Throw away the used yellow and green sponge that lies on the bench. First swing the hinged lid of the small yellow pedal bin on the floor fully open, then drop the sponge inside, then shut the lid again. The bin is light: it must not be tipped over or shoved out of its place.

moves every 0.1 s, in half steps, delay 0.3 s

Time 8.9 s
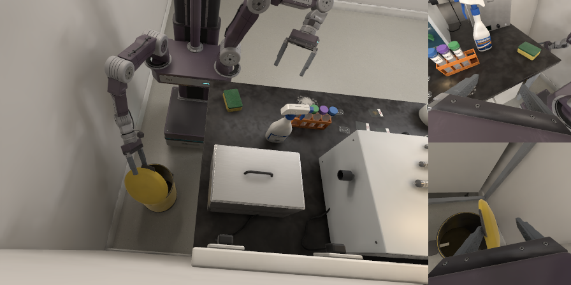C564 R425780339527561425471431434085e416682415 L592678423465568435425522563110e552632471

R463474411493526492500
R466482425493522492500
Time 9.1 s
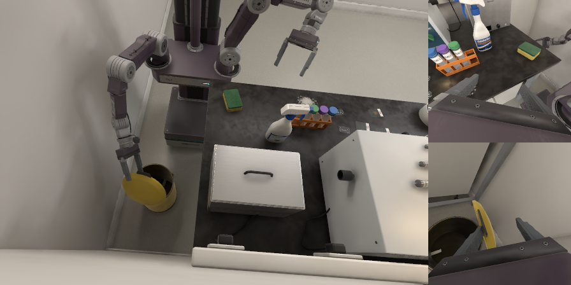C564 R421774328522558422462431438085e418681415 L592678423465568435425522563110e552632471

R471488436494520494500
R478494453497516495500
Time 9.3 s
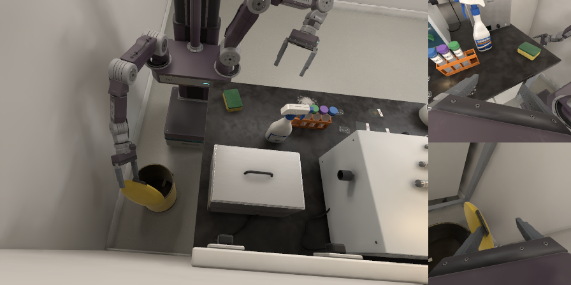C564 R417770316514556418453432445085e420685413 L592678423465568435425522563110e552632471

R482498464498512497500
R486498476498508497500
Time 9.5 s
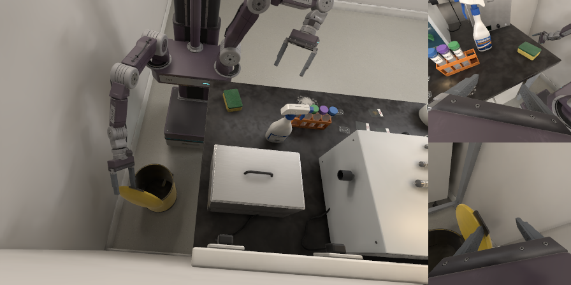C564 R414769311511554417448432448085e420687412 L592678423465568435425522563110e552632471

R490498483498506497500
hold
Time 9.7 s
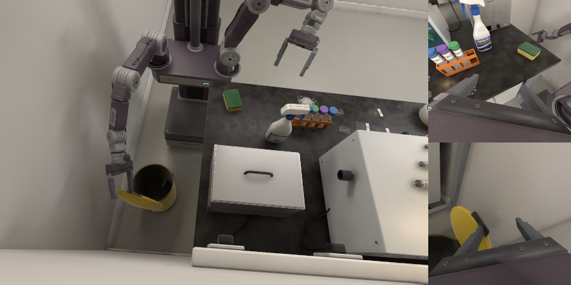C564 R412768306508554416444433452085e421691411 L592678423465568436425522563110e552632471

hold
R496498498
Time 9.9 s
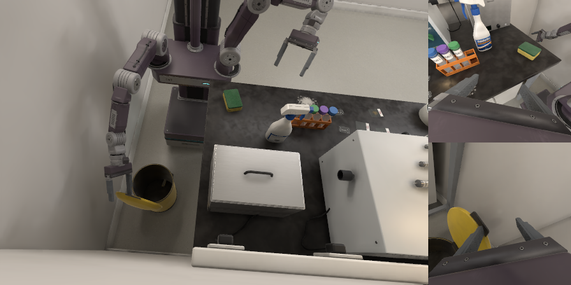C564 R411768303506553416442433453085e421694411 L592678423465568436425522563110e552632471

hold
hold
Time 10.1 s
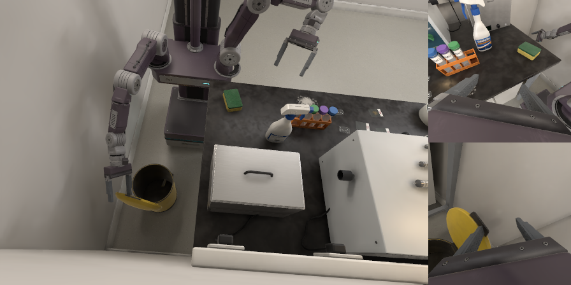C564 R411768303506553416441434454085e421695411 L592678423465568435425522563110e552632471

hold
R499496503498500501525
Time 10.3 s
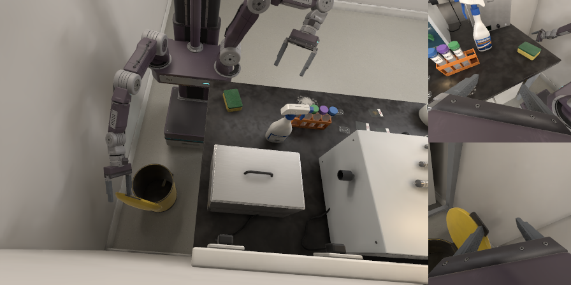C564 R411768303506553416441434454085e421695411 L592678423465568435425522563110e552632471

R497492511
R496478534500498500500
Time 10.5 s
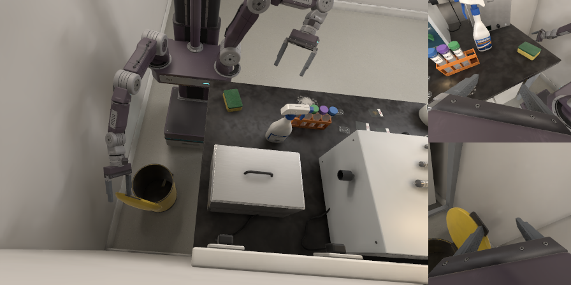C564 R411768303506553416441434454085e421695411 L592678423465568435425522563110e552632471

R499464558504494500500
R512452569510488497500
